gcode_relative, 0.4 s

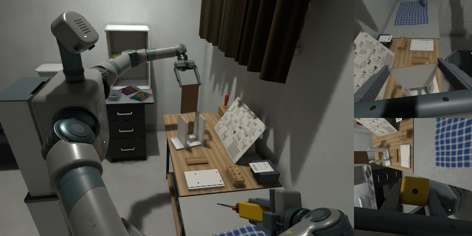R 569 -407 395, 0 72 -69, -15 -69 -71, 42. L 587 519 409, 16 -75 -64, -98 -21 1, 119. Base. Camera 272 -763 909, 16 85 -50, 99 -16 4

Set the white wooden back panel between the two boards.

T1 G91 G1 X0.0 Y0.0 Z0.0 A0.0 B0.0 C0.0 S31.8
T2 G91 G1 X0.3 Y-0.3 Z-6.6 A0.0 B0.0 C0.0 S108.8
